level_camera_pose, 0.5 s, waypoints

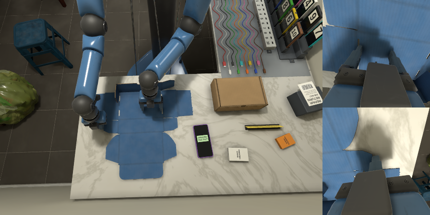R -299 843 177, -1 99 -15, -99 -2 -11, 0. L -54 840 271, 0 98 -19, -100 0 -2, 80. Base. Camera 857, -1 95 31, 100 1 0
R425711294499599485401498489000 L486710318500598481400500498080 B500500500

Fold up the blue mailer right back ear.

R427709295525592470404527500000 L487714319500598483400500499080
